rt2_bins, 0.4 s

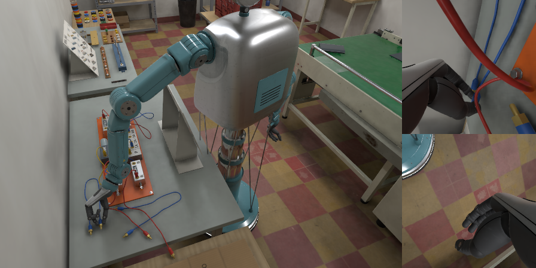R -21 -415 603, -68 -22 -70, 73 -11 -67, 25, tips 15 27 124, 21 67 125, 4 67 126. L -22 748 827, -57 26 -78, -33 -94 -7, 2, tips 14 -33 125, 16 -57 126, 7 -43 73. Base. Camera -697 800 1795, 57 -48 -67, -63 -78 2

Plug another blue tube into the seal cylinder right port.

0 128 128 128 128 128 128 188 128 128 128 128 128 128 128 128 128 128 128 159 128 128 128 255 128 129 128 128 127 129 128 128 126 128 128 128
